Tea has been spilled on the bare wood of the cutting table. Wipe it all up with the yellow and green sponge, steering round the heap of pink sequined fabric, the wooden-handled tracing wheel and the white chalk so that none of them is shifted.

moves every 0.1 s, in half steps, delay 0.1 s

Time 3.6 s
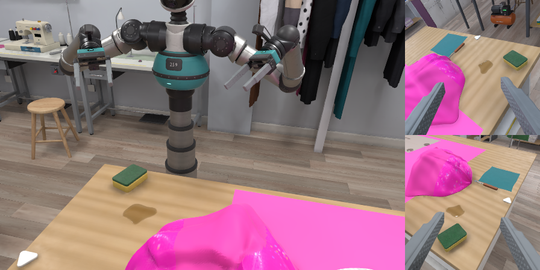C529 R420583463526546415404505473080e366593555 L523576449432549445451526583080e583595526

hold
L488510500502498500500
L467524498504494499500
L447536498508492498500
L434544497512490498500
L430548498512486498500
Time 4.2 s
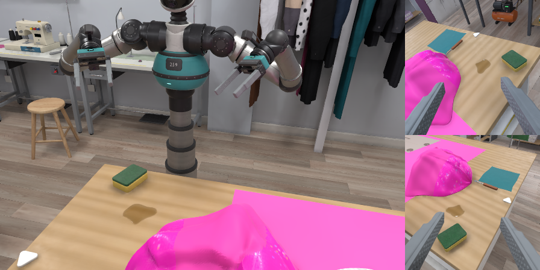C529 R420583463526546415404505473080e366593555 L513584449436553444447522582080e584593525

L432546497512486498500
L436544498512486498500e507448466
L442542497512486498500e486482452
L445540499512488498500e464528442
L440540498512488498500e444552434
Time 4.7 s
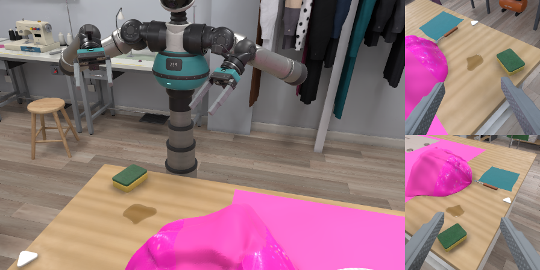C529 R420583463526546415404505473080e367593555 L498595448444560443438516577080e584585517

L432548497514484497500
L424552497518482496500e413554424
L420556498517482494500e404548429
L420556498517482494500
L420556498516482497500
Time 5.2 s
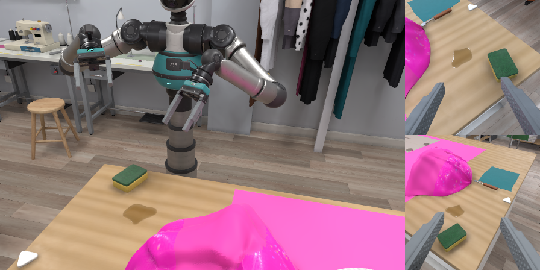C529 R420583463526546415404505473080e367593555 L478609447455570444427508568080e564600498

L422558495516482497500
L425560493516482497500
L429558490514484497500
L434556487512488498500
L444548485510490498500
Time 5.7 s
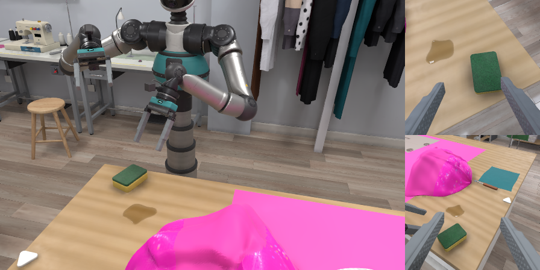C529 R420583463526546415404505473080e367593555 L456626445467580449417501555080e534609489

L456540486
L469528488502498500500
L485516495
hold
hold
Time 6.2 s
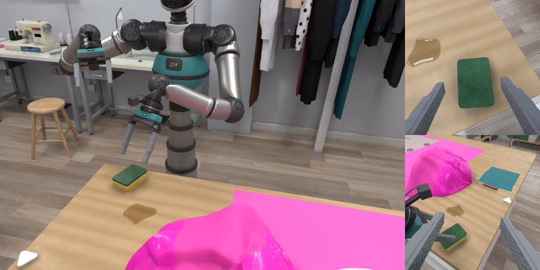C529 R420583463526546415404505473080e367593555 L449633442469581451415500553080e527611489

hold
L494512491
L489524484
L488536482
L488540482
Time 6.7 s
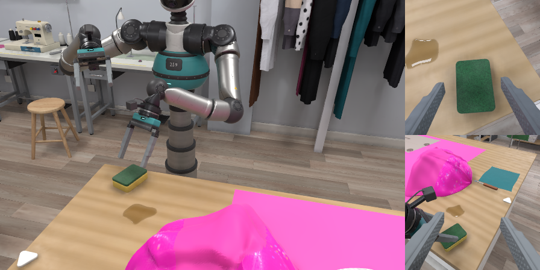C529 R420583463526546415404505473080e367593555 L447637440469581451415500553080e526612490

L491542487
L495538495500500500497
L500532500
L500526500500500500497
hold
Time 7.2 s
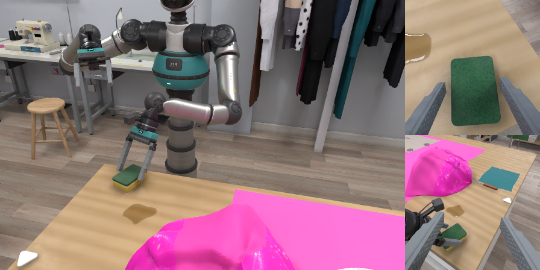C529 R420583463526546415404505473080e367593555 L446646438469581451415500553075e525614491

L500504500500500500497
hold
L500500500500500500497
hold
L500500500500500500497
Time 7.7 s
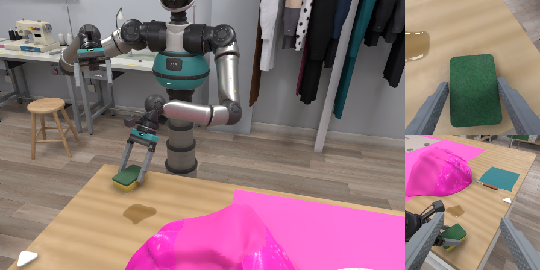C529 R420583463526546415404505473080e367593555 L446647438469582451415500553069e525614492

hold
L500500500500500500497
hold
L500500500500500500497
hold
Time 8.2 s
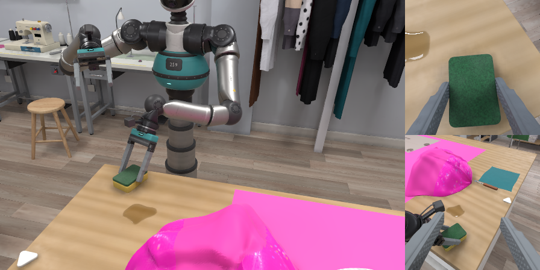C529 R420583463526546415404505473080e367593555 L446647438469582451415500553061e525614492

L500500500500500500497
hold
L500500500500500500497
L500498500
L500480500500500500497
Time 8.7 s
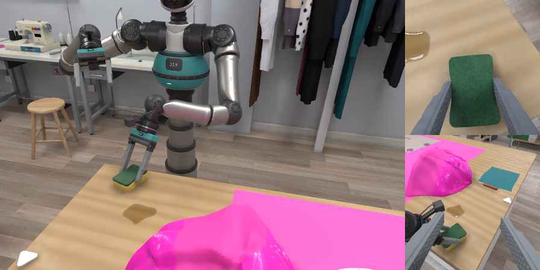C529 R420583463526546415404505473080e367593555 L446647438469581451415500553056e525614492

L502458498
L504440491500500500497
L508434480
L510442469500502500497
L512458467500504500500
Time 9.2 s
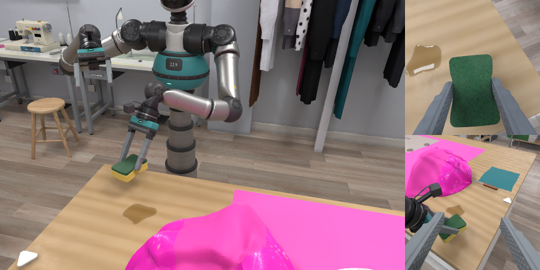C529 R420583463526546415404505473080e367593555 L447634435469581451415500553051e525610488

L510478478
L504494491500500500497
hold
hold
L511506484500502500500
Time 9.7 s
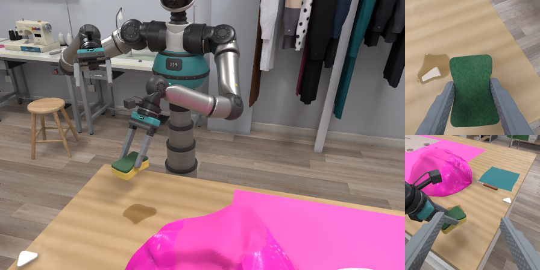C529 R420583463526546415404505473080e367593555 L449630431469581451416500554049e525606485

L525512462500504500500
L538516445500504500500
L544520436500506500500
L549526429500508500500
L551532427498506502500
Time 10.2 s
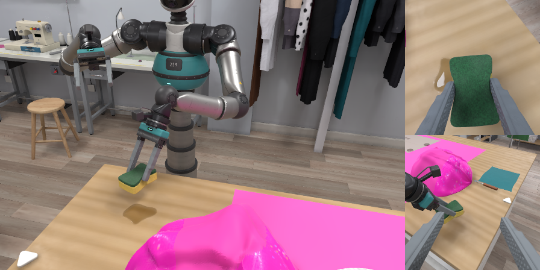C529 R420583463526546415404505473080e367593555 L457634419467582453418500558049e529604485

L543542438498504502500
L532550455
L522550465
L511544465
L499526464
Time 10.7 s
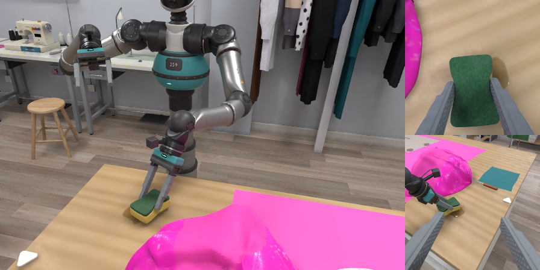C529 R420583463526546415404505473080e367593555 L467646404465581454420500560049e531603484

L487510464
L472508471
L458506482
L451504498
L447504511
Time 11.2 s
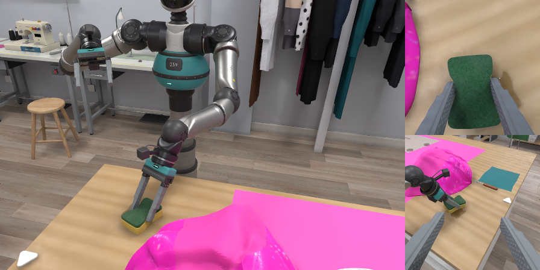C529 R421583463526546415404505473080e367593555 L461648397465581453420500560049e521600481

L452504524
L458504537
L472504544
L487504547
L505504544
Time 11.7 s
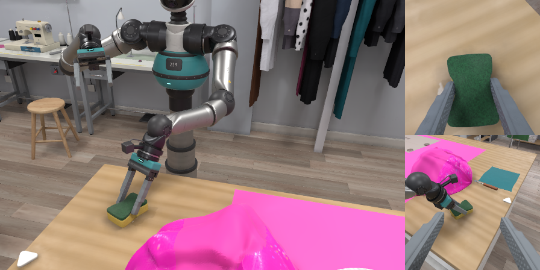C529 R420583463526546415404505473080e367593555 L451648405465581453420500560049e517601482

L522506538e534526518
L538506525
L549506511
L554506495
L554506483
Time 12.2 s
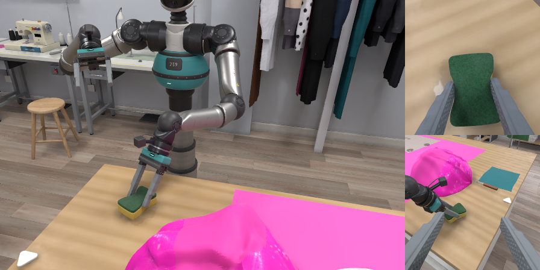C529 R420583463526546415404505473080e367593555 L458648410464581453420500560049e526606486

L545504471
L535504462
L518504458
L502502457
L483494465
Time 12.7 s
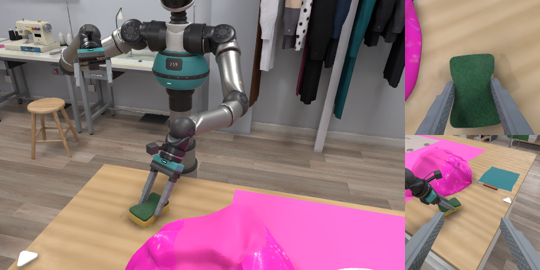C529 R420583464526546415404505473080e367593555 L466648402464581453420499560049e529603484

L471482475
L463460489
L462444506
L463446538500498498500
L467460570500496498500
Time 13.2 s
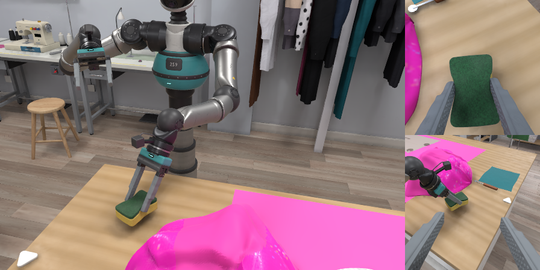C529 R420583463526546415404505473080e367593555 L458639399465581453420500560049e520597480

L473470587500494500500
L478478592500494500500
L477484590502494500500
L480486582
L481486569502496500500
